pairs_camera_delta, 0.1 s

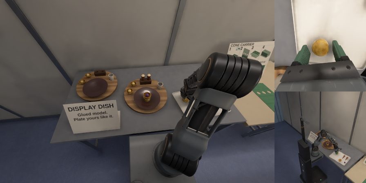R 362 42 742, 28 46 84, 51 68 -53, 68. Base. Head -4 52. Camera 650, 0 -62 -79

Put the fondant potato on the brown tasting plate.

position x=+1 y=+4 z=+6 rotation rx=+0.1 ry=+0.0 rz=+0.0 | base forward=+0 left=+0 turn_left=+0.0
